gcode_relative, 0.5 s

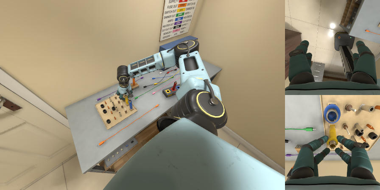R 471 -326 97, 19 -5 -98, 25 97 0, 17, tips 19 -16 131, 19 17 131, -19 15 131, -19 -15 131. L 391 269 327, 0 0 -100, 0 -100 0, 112, tips 19 66 131, 19 -66 131, -19 -66 131, -19 66 131. Base. Head -52 50. Camera 101 -61 619, 40 -51 -76, -78 -62 0

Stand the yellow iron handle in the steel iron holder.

T1 G91 G1 X0.1 Y-0.7 Z29.9 A0.0 B0.1 C0.5 S0.0
T1 M100 (thumb) 0.0 12.2 -6.8
T1 M100 (index) 0.0 -19.2 -9.9
T1 M100 (middle) 0.0 -19.7 -10.2
T1 M100 (ring) 0.0 19.7 -10.2
